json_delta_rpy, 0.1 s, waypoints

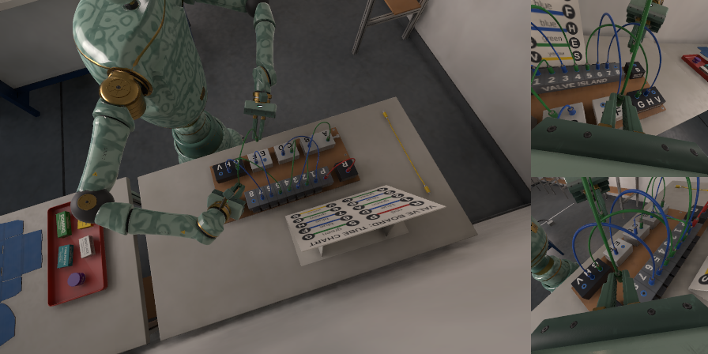R 394 -399 981, 19 78 -60, 97 -25 -1, 12. L 422 -192 980, -4 -86 -50, -100 4 1, 12. Base. Camera 579 -620 1801, -12 31 -94, 99 15 -7

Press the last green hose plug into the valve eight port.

{"right": {"position": {"x": 2.0, "y": 0.3, "z": -56.0}, "rotation": {"roll": -0.1, "pitch": -0.1, "yaw": -0.5}, "grip": 0.00}, "left": {"position": {"x": -0.3, "y": 2.0, "z": -56.0}, "rotation": {"roll": 0.6, "pitch": 0.0, "yaw": -0.5}, "grip": 0.00}, "base": {"forward": -0.4, "left": -0.1, "turn_left": 0.0}}
